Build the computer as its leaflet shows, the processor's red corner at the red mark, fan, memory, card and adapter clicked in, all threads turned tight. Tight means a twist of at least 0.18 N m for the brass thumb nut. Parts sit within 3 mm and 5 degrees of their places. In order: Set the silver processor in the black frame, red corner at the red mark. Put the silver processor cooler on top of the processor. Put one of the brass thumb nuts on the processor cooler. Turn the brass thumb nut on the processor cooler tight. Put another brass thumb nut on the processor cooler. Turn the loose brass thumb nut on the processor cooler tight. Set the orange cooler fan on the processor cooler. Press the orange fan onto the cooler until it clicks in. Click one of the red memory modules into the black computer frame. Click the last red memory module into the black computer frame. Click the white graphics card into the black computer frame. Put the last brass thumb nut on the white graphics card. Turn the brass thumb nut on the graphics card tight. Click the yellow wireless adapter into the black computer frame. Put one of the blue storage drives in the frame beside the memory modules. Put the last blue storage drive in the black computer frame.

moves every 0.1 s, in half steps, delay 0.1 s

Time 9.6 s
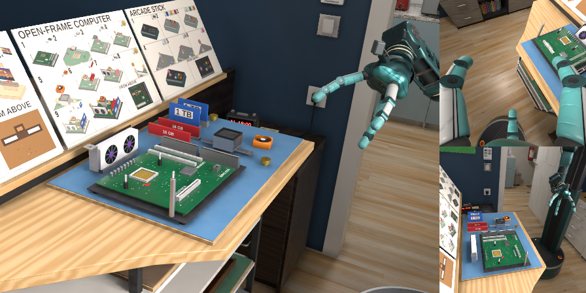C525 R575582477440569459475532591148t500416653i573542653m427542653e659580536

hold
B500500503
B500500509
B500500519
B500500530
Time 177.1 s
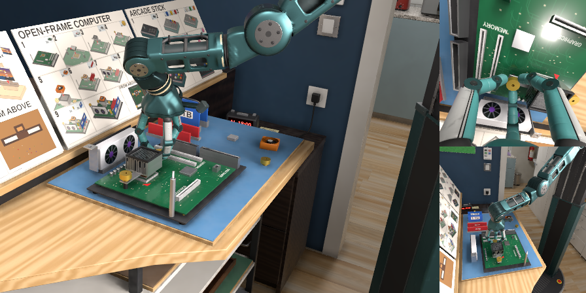C525 R477620511499600500438500422025t500481651i517510652m480512652e530543495

R500500500500488500500m502499500
R500500500500466500500
R500500500500448500500
R503500499500442500500m502499499
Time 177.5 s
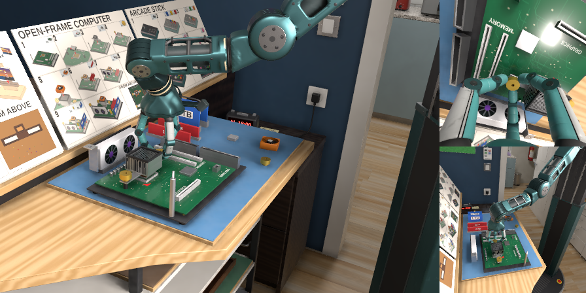C525 R477621511500600500451499413024t500481651i517510652m481511652e532545494

R503500499500456500500
R500500500502478501500
R500500500
hold
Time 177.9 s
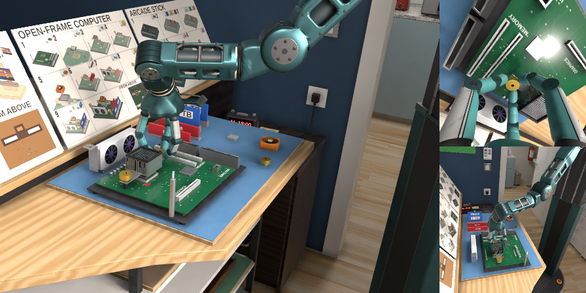C525 R477620511500600500475500403024t500480651i517510652m481511652e538550493

Rm502499499
Rt500503501i497498501m500500501
hold
Rt500501501i497498500
Rt500498500i495497500
Rt500509496i488493494m513492494
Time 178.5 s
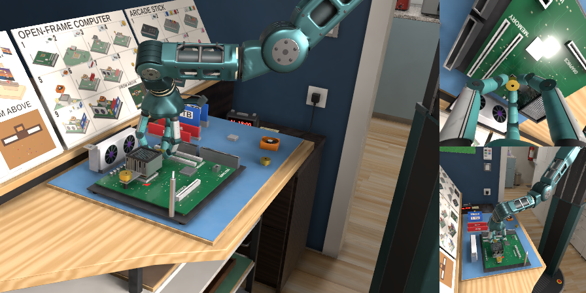C525 R477620511499600500475500403022t500481653i514508653m480512653e538551493

Rt500519490i478487485m525486485
Rt500520490i477486483m526485484
Rt500517491i479488485m524486485
Rt500519490i476486483m527485483
Rt500521488i474485480m529483480
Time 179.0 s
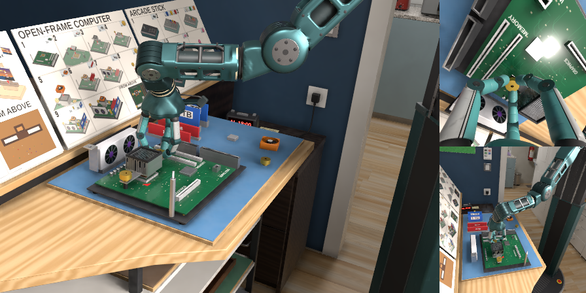C525 R478621511499600500475500403018t500484652i512507652m482511652e538551493

Rt500523487i471484478m532482478
hold
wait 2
R498498499500512500500
R498498499500534500500
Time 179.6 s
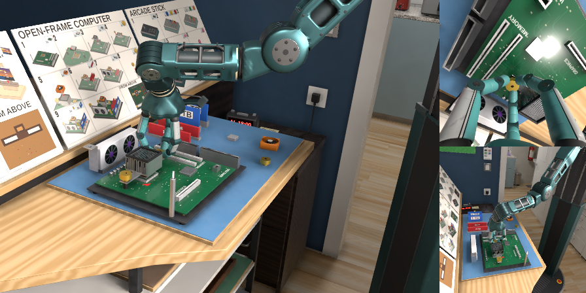C525 R478621511499600500475500403017t500484651i512507652m482511652e538551493

R498498499500550500500
R497498501500558500500
R497498501500546500500
R499498502500524500500
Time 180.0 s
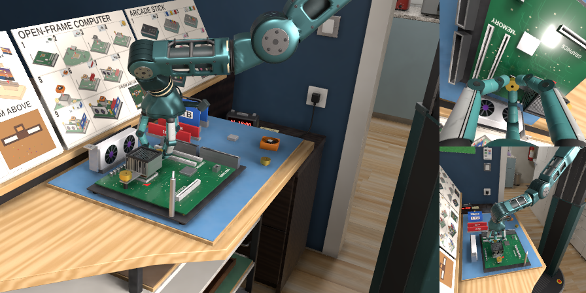C525 R478621511500600500442500418017t500485651i512507652m482511652e530544494

hold
Ri471485478m532483477
Ri471485478m532483477
Rt500512494i484492491m518491491
Rt500501500i499500500m500500501
Rt500499500i501500500m499500500
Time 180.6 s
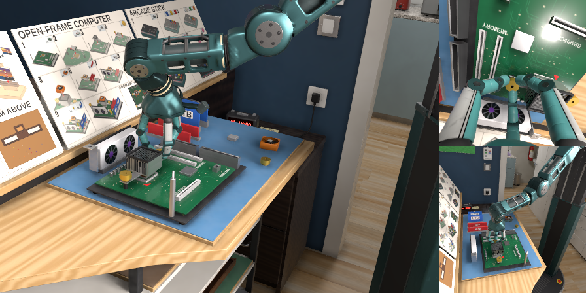C525 R478621510500600500438500422018t500484651i513507652m481511653e530543495

Rt500499500i501501500m499501500
R499500502t500498499i501500499m499501499
Rt500498499i501501499m498501499
Rt500498500
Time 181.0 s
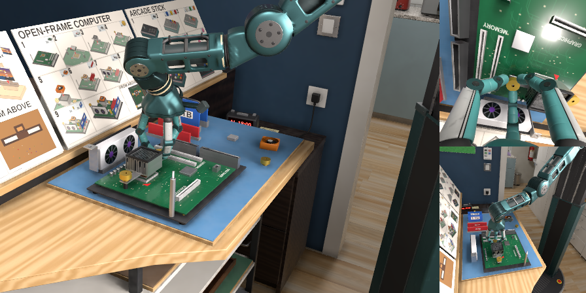C525 R477620511499600500438500422022t500482652i515509653m480512653e530543495

Rt500499500i500500499m499500500
Rm502499500
hold
hold
hold
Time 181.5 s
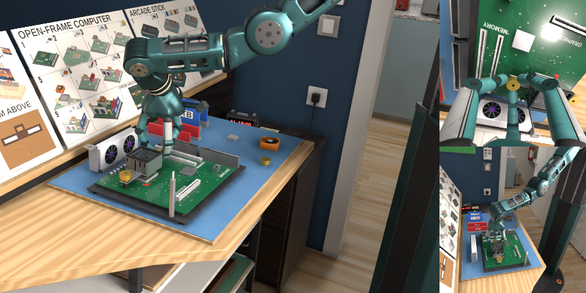C525 R477620511499600500437500422024t500481651i516509652m480512652e530543495

R500500500498486499500
R500500500500464500500
R500500500500450500500
R501500498500444500500
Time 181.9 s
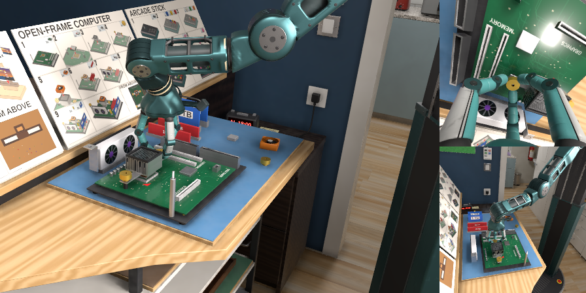C525 R477620511500600500452500413024t500481651i516509652m480511652e532545494

R501500498500456500500
R502500501502478501500
hold
hold
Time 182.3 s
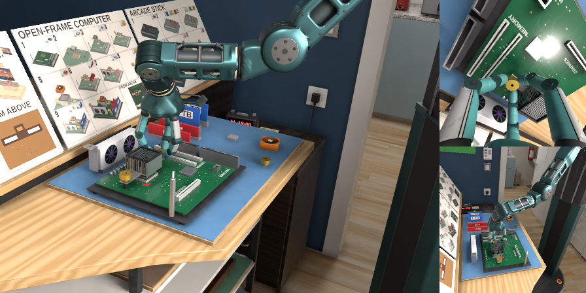C525 R477620511500600500475500403024t500480651i516509652m480512653e538550493

Rm501499500
R500500500t500503501i497498501m501500500
hold
Rt500503501
Rt500505497i492495495m509495496
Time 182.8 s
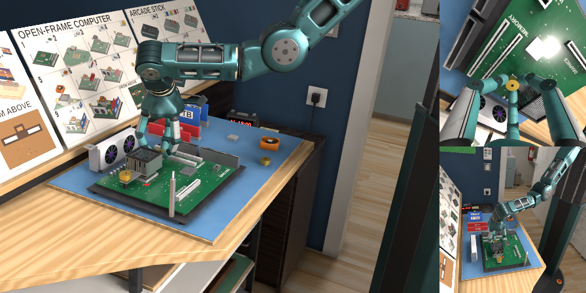C525 R477620511500600500475500403022t500482653i515509653m480512653e538551493

Rt500518489i476486483m526485484
Rt500529480i464479468m538478470
Rt500531478i462478464m540477466
Ri463479466m539478468
Rt500530480
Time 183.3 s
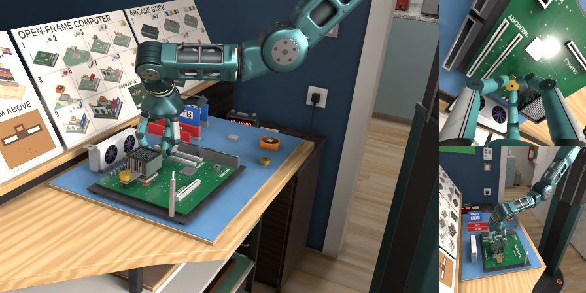C525 R477621511500600500475500403018t500484651i513508651m482510651e538551493

hold
hold
hold
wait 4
R498498499500512500500
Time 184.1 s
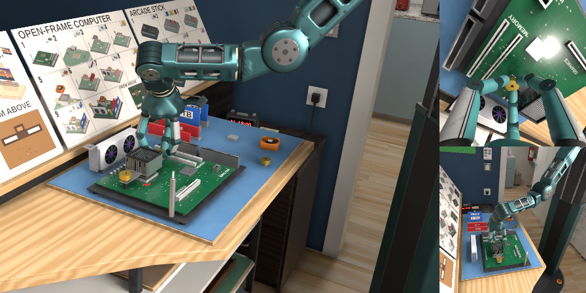C525 R477621511500600500475500403017t500484651i513508651m482510651e538551493

R498498499500534500500
R500498500500552500500
R499498502500558500500
R499498502500546500500
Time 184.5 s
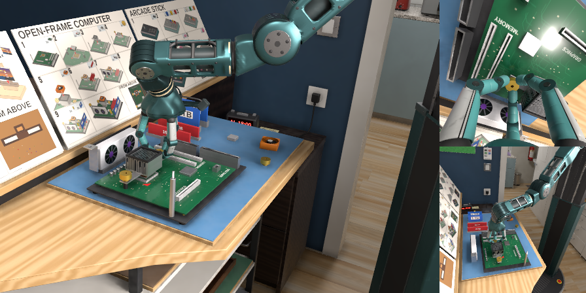C525 R477621511499600500451500413017t500484651i513508651m482510651e534547494

R499496502500524500500
hold
hold
Rt500523486i470483477m531482478
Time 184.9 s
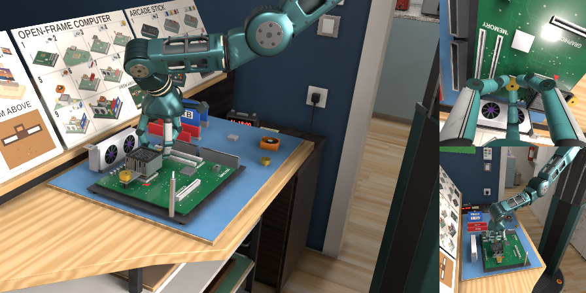C525 R477621510499600500438500421018t500484651i513508651m482510651e530544495

Rt500508496i489494494m512493495
Rt500499500i500500501m500500501
Rt500499500i501500500m499500500
Rt500499499m499501499
Ri499500499
hold
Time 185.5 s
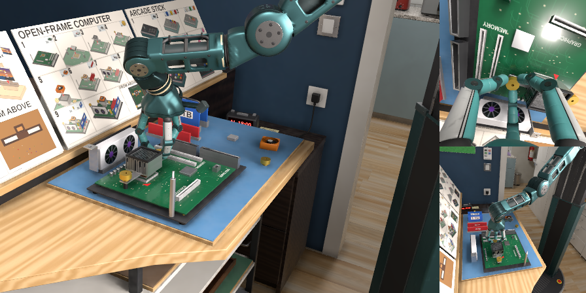C525 R477620511499600500438500422023t500482651i516509653m480511652e530543495

Ri498499498
hold
Ri497498498
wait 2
R500500500500496500500m501499500
R500500500500478500500i496498498
R500500500500456500500
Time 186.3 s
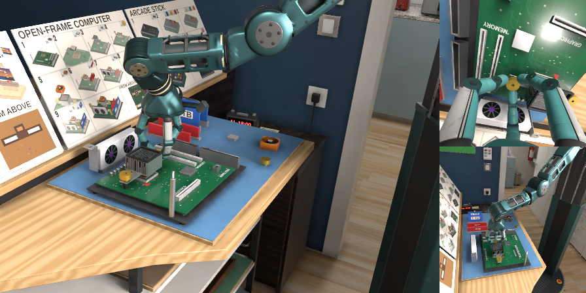C525 R477620511499600500440500420023t500482650i516509652m480512652e531545494

R502500501500444500500
R502500501500446500500t500501501
R500500500500466500500i497498499
hold
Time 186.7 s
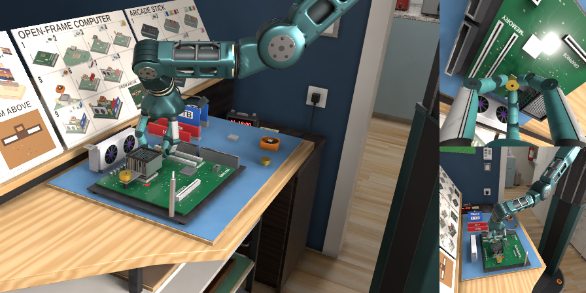C525 R477620511500600500470500405022t500481650i515508651m480511652e537550493

hold
Rt500501499
Ri498499500
hold
Rt500508497i491495495m511493495
Rt500517492i480488487m522487487
Rt500522488i473484480m529483481
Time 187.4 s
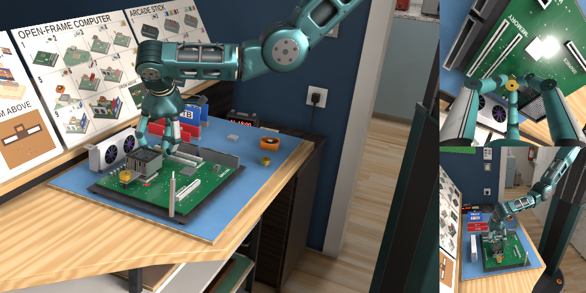C525 R477620511500600500475500403021t500482651i514508651m481511652e538551493

hold
Rt500523486i471483477m532482477
Rt500526484i468482473m535480473
Rt500529481i466480469m538478469
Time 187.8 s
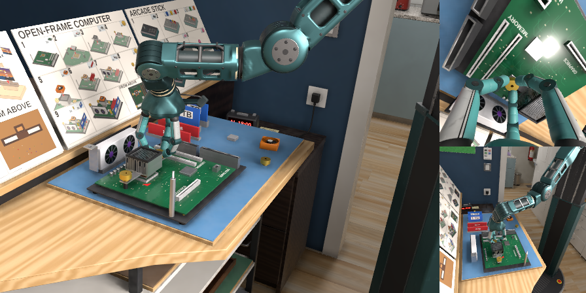C525 R478621511500600500475500403017t500484650i512507650m482511651e538551493

hold
hold
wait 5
R497498501500512500500
R498498499500534500500
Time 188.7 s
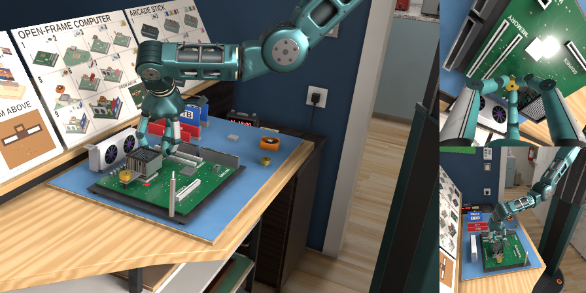C525 R478621511500600500474500403017t500485650i512507650m482511651e538551493

R497498501500550500500
R497498501500556500500
R497498501500546500500
R498498504500524500500
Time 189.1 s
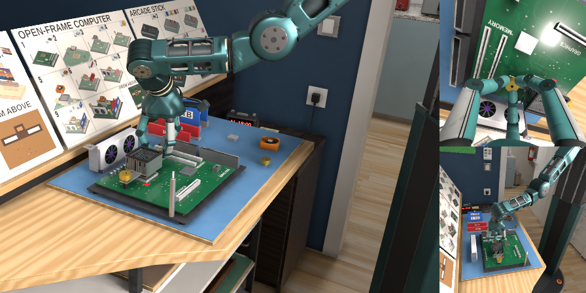C525 R478621510499600500443500418016t500485650i511507650m482511651e532546494

R498498504
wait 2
Rt500515492i480489487m522488487
Rt500499500i499500500m501500500
Ri501500500m499500500
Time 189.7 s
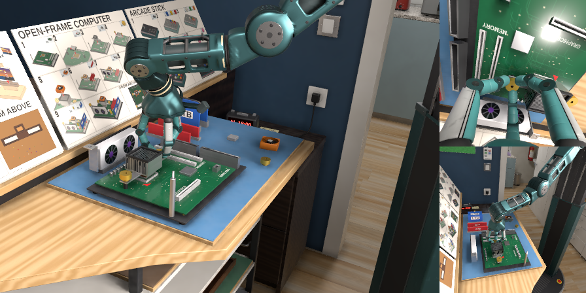C525 R478621510500600500438500421017t500485650i512507650m481511651e530544495

hold
hold
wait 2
Ri497498499
R497500501500488500500i497498498
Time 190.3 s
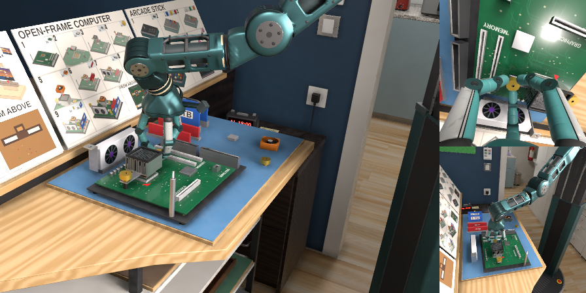C525 R478620511500600500438500422021t500483650i515508651m480512652e530543495

R497500501500466500500i496498498m502499499
R500500500500450500500
R500500500500444500500i495497498
R500502500502454501500t500502499
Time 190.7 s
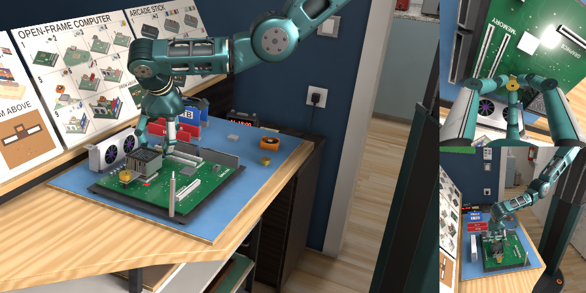C525 R477620511500600500456499410022t500482651i515508651m480512651e534547494

R500502500502476501500
Rt500503498i494497497
Rt500504498
Rm503498500
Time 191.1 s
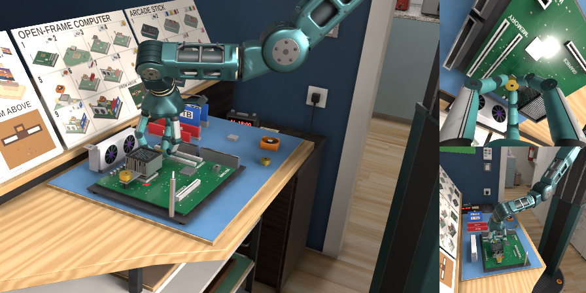C525 R477620511500600500475500403022t500482650i514508651m480512651e538551493

Rt500509497i487493494m514492494
Rt500520489i474485481m528484482
Rt500530481i464479468m538478469
R499500502
Ri466480469m535480470
Rm535480471
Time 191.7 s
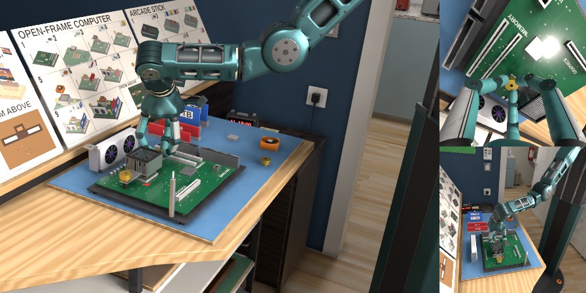C525 R477620510500600500475500403018t500483650i512507650m483510650e538551493

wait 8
R501500503500514500500t500530480i466479469
R501500503500536500500i467479469
R499500502500552500500i467479470
R501500503500558500500i467479470
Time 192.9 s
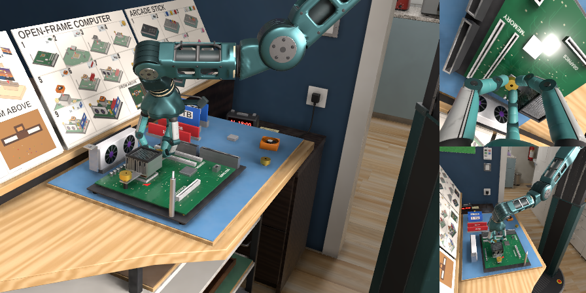C525 R477620510499600500460500408018t500483650i512507650m483510650e534547494

R500498504500546500500i467479470
R500498504498524499500i467479470
Ri467479470
Ri467479470
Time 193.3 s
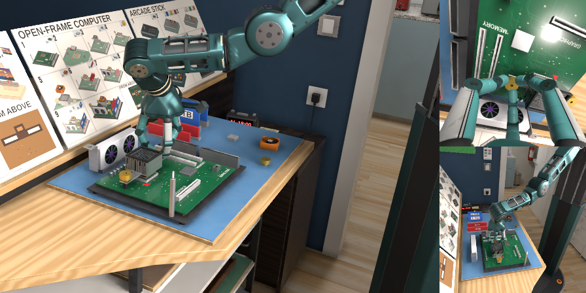C525 R477620510500600500439500421018t500483650i512507650m483510650e530543495

Ri467479470m534479472
Rt500516491i481488487m519488488
Rt500499500i499500500m501500500
Ri499500500m501500500
Ri499500500m501500500
hold
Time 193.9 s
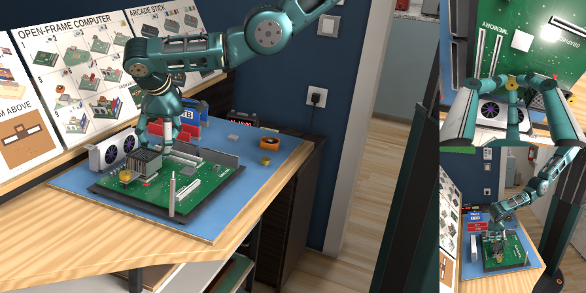C525 R477620510500600500438499421022t500481651i515508651m481511652e529543495

hold
Rt500502500
Ri496498498
R502502501500488500500m503498499
R502502501500466500500t500502499i495497498m503498498
R501502503502450501500m504498498
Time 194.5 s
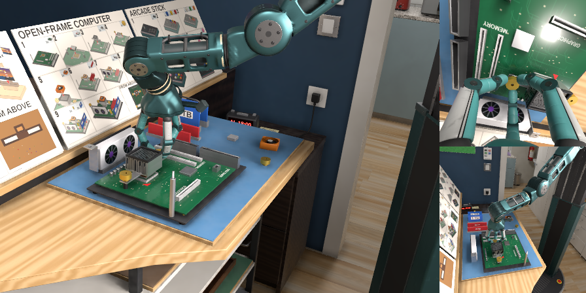C525 R477620511500600499441499420022t500481651i515509651m481511652e530544495

R501502503502444501500i495497497
R502500501500456500500t500502499i494496497
R500500500500478500500t500502499m504498499
Ri494496497m505497498
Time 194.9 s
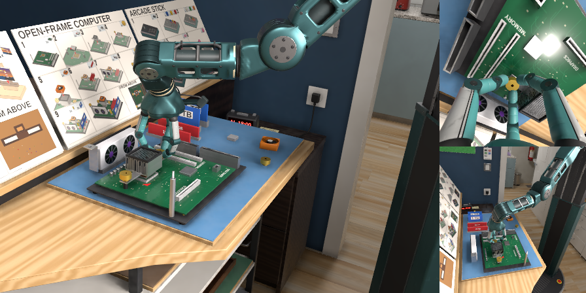C525 R477620511500600500472500404021t500482650i514508651m481511651e537550493

hold
Ri493496497
Rt500508497i487492493m514492494
Rt500520489i474485481m528484482
Rt500529481i464479468m538478469
hold
Rt500527482
hold
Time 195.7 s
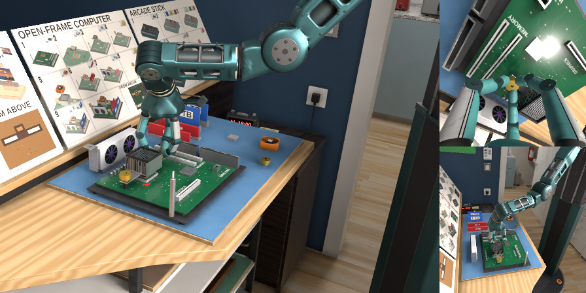C525 R478621511500600500474500403016t500485649i512507650m482510651e538551493

hold
Rm538478469
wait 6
R498498499500512500500
R498498499500534500500
R497500501500550500500
R497498501500556500500
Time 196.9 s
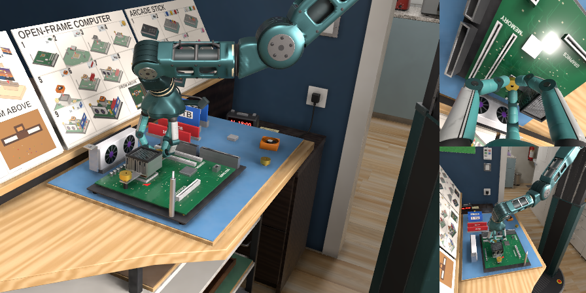C525 R478621511500600500460500408016t500485649i512507650m482510651e536549493

R499498502500546500500
R499498502500524500500
hold
hold
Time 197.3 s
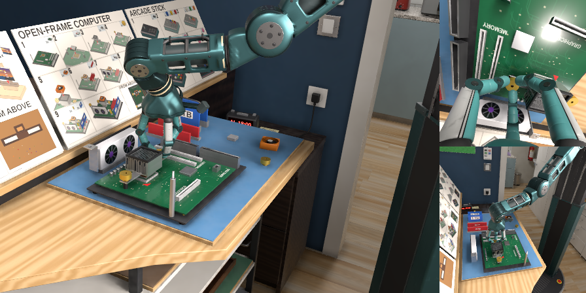C525 R478620510499600500438500421016t500485649i512507650m482510651e530544495

Rt500520489i472485479m531482478
R498500504t500507497i490494494m512493494
Rt500495503i502501501m500500499
Rt500496501m498501501
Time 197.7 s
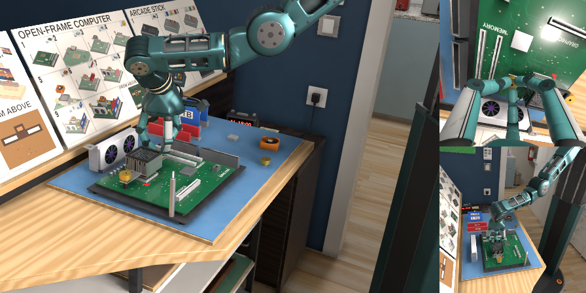C525 R477619510499600500438499421011t500489648i510506649m484509650e530543495

hold
hold
Rt500497502
Rt500497502m499501501
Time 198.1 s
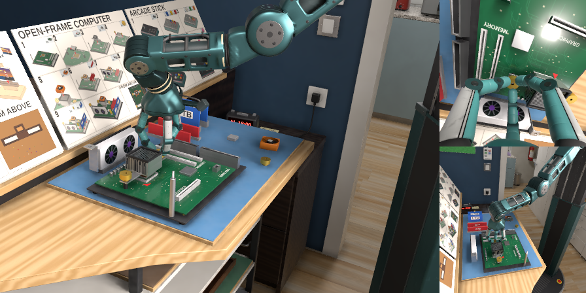C525 R477619511499600500438500422016t500486648i513507650m482510651e530543495

R502508501499496497500
R500508500499478497500
R500508500500456500500t500499500
R502508501502444501500
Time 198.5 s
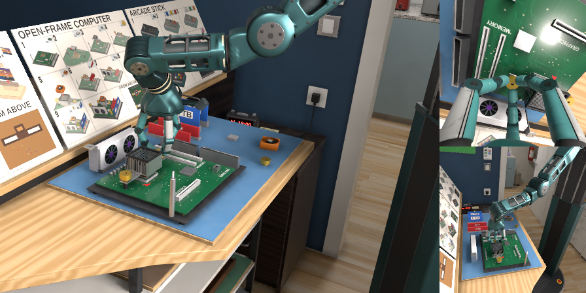C525 R477619511500600500447500415018t500483650i512507649m481511651e530544495

R504508502502446501500i500500501
R501506503500466500500
R499506502500486500500t500501499i498499500
Rt500502499m502499499
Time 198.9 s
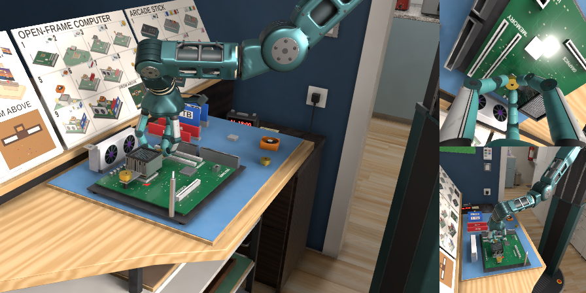C525 R477620511499600500474500403021t500482650i514508651m480511652e538550493

Rm502499499
Rt500499501i495497498m506496498
Rt500512495i479488487m522487488
Rt500523486i466481472m535480474
Rt500528482i463479466m537479469
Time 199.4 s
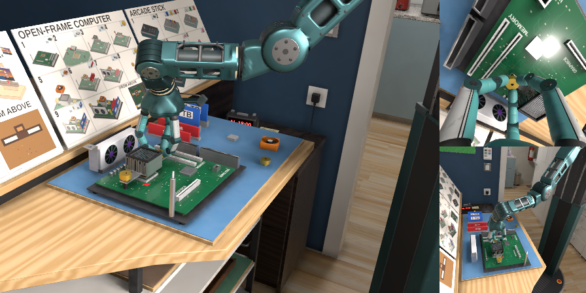C525 R477620511499600500475500403018t500483649i513508651m483510651e538551493

Rt500520487i468482472m531482474
Rt500521486i468481471
Ri467481470m532482473
Rt500522485i466481469m533481472
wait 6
R504510502501504498500
R504510502499524497500
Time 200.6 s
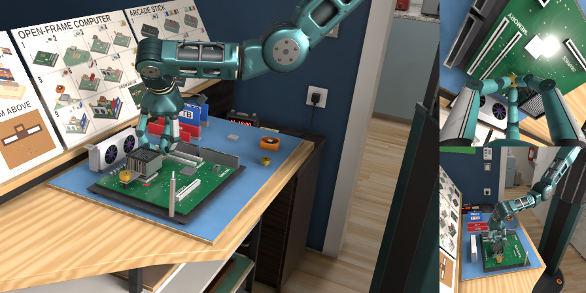C525 R477619510498600500475499403011t500487648i511506650m486508649e538551493

R504510502499544497500
R504510502499554497500
R504510502499554497500
R505510503499536497500
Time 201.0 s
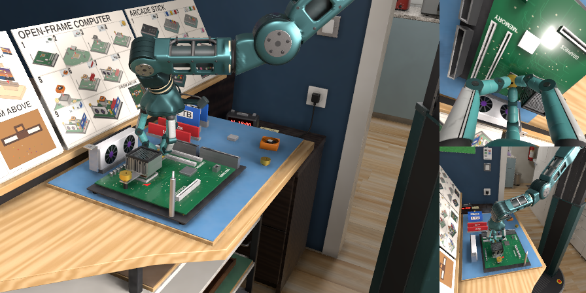C525 R477619510498600500451499413011t500487648i511506650m486508649e533546494

hold
hold
Ri467481469m533481472
Rt500516491i474485480m526485481
Rt500502500i492495495m509495496
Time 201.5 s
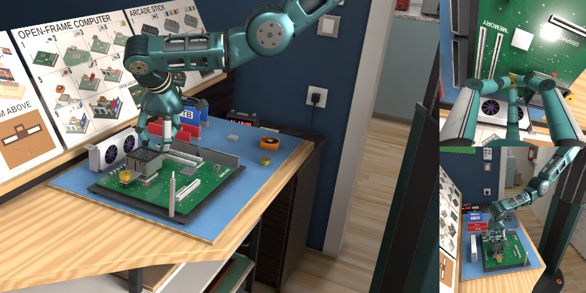C525 R477619510499600500439499421011t500487648i511506650m486508650e530544495

Rt500492504i506504502m496502502
R505510503t500490505i509505503m494503503
R505510503501502498500t500489505i510506503m493504503
Rt500487506m493504504
Rt500485506i502501501m497502502
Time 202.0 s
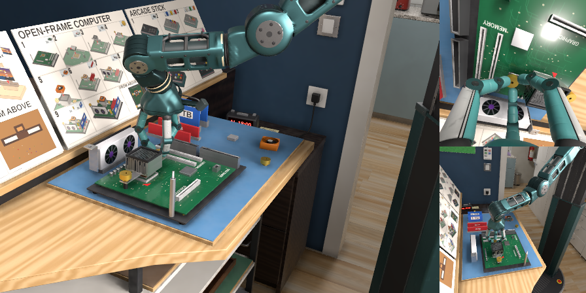C525 R477619510499600500438500422022t500486649i519511652m481511652e530543495

R505512503499498497500t500484506m499500500
R505512503499478497500t500482507m501499499
R502506501498456499500t500494502
R503500499500444500500t500505499
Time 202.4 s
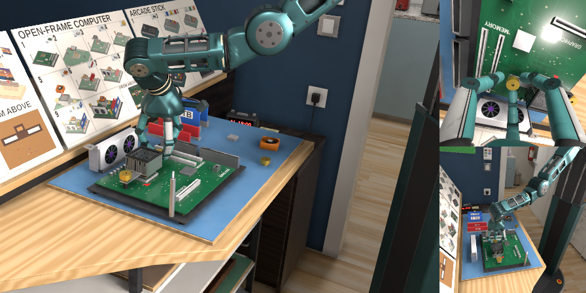C525 R477620511500600500443500418033t500471655i520512653m480512653e531544494

R503500499500446500500t500508498
R503500499500466500500t500506498
R500500500
Rt500501499m501499500
